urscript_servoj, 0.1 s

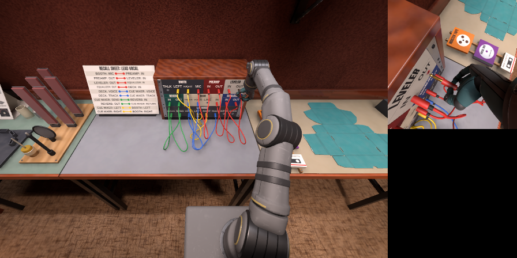R joints 21 53 28 41 -23 73 104, 666 -75 217, 39 56 -73, -7 -78 -63, 1, tips 15 31 90, 15 51 91, 5 38 53. Torso joints 561. Base. Head 0 49. Camera 19 158 710, 66 0 -75, 0 -100 0
servoj([0.3660, 0.9334, 0.4884, 0.7224, -0.3931, 1.2720, 1.8206])
rq_move(252)
set_thumb([0.015, 0.031, 0.090])
set_index([0.015, 0.051, 0.091])
set_middle([0.005, 0.038, 0.053])
set_torso([0.561])
set_base([0.000, 0.000, 0.0000])
set_head([-0.0014, 0.8515])

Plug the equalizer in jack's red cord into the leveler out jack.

servoj([0.3671, 0.9071, 0.4766, 0.7732, -0.3883, 1.2310, 1.8954])
rq_move(253)
set_thumb([0.016, 0.035, 0.088])
set_index([0.016, 0.047, 0.089])
